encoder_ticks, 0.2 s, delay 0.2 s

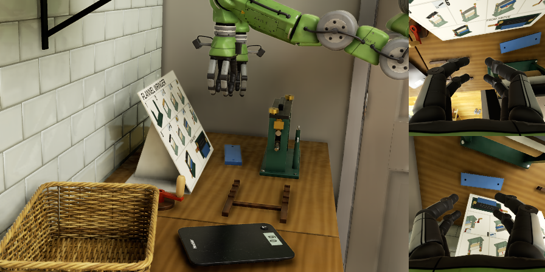R joints -8 28 60 19 128 137 27, 631 -124 1119, 1 0 -100, -31 95 0, 66, tips 18 -41 147, 18 41 146, -18 41 146, -18 -41 146. L joints -9 35 63 11 126 140 -143, 635 112 1160, 0 0 -100, -14 -99 0, 27, tips 19 22 147, 18 -22 146, -18 -22 146, -18 22 147. Torso joints 842. Base. Camera 400 1636 1442, 17 -95 -26, -98 -19 5
1960,2371,2735,2267,3502,3611,2359,66,18,-41,147,18,41,146,-18,41,146,-18,-41,146,1948,2441,2767,2177,3482,3643,417,27,19,22,147,18,-22,146,-18,-22,146,-18,22,147,842,0,0,2048

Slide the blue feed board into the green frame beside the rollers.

1969,2305,2691,2272,3617,3430,1976,66,18,-41,147,18,41,146,-18,41,146,-18,-41,146,1948,2439,2769,2177,3481,3643,417,28,19,21,146,18,-22,147,-18,-22,146,-18,22,146,842,0,0,2048
